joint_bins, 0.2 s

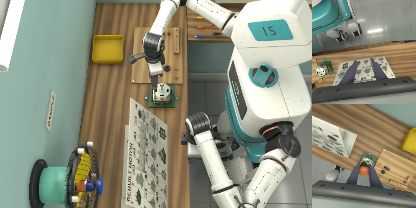R joints 102 45 -88 108 -79 97 59, 426 -190 220, 0 0 -100, 9 -100 0, 31. L joints 109 48 -79 121 -66 104 -111, 339 177 283, 0 0 -100, 16 99 0, 51. Torso joints 372. Base. Camera 526 628 1578, -6 -46 -89, -99 14 -1

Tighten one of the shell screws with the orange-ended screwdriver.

129 128 127 128 128 128 155 44 128 128 128 128 128 128 128 101 128 128 128 128
